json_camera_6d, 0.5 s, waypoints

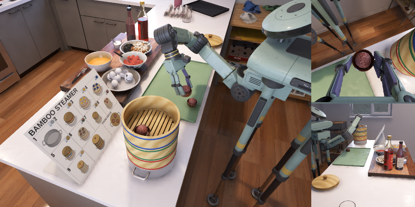R 130 -69 925, 38 87 32, -70 50 -52, 57. Base. Camera 809, 0 -73 -68
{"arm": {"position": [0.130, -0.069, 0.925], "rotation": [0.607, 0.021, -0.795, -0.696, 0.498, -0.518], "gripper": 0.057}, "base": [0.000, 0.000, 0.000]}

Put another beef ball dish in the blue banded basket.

{"arm": {"position": [0.064, -0.036, 0.764], "rotation": [0.637, 0.002, -0.771, -0.695, 0.436, -0.572], "gripper": 0.050}, "base": [0.000, 0.000, 0.000]}
